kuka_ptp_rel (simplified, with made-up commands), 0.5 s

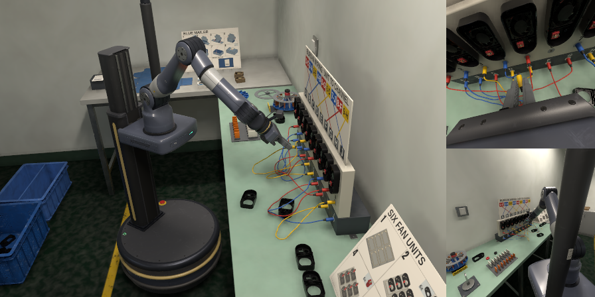R joints 8 53 68 55 39 -86, 721 28 166, 54 45 -71, 64 -77 0, 11. Torso joints 524. Base. Camera 1310 -1245 956, -50 71 -49, 83 55 -6

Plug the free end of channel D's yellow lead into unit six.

PTP_REL {A1 3.12, A2 14.65, A3 -22.92, A4 -4.37, A5 4.73, A6 7.74}
GRIP(0.3)
